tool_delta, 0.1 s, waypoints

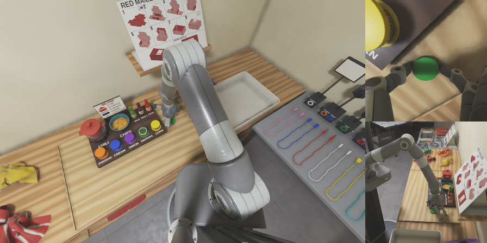R -81 888 536, 0 100 0, 22 0 97, 59, tips 0 -42 176, 30 122 160, 0 40 178, -30 124 157. Base. Camera 921, 0 86 51, 100 0 0

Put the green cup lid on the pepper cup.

R500500500500500500481t500504500i500499501m500496500r500496504 B500500500
